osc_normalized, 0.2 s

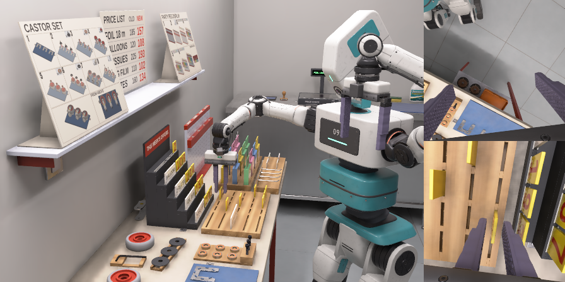R 406 -401 60, 0 0 -100, 78 -63 0, 26. L 330 300 444, 0 0 -100, 0 100 0, 128. Base. Camera 1277 1258 807, -43 -86 -27, -89 45 -1

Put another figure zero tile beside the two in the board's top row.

[-0.001, 0.001, -0.007, 0.000, 0.000, 0.000, 1.00, 0.000, 0.000, 0.000, 0.000, 0.000, 0.000, -1.00, 0.000, 0.000, 0.000]
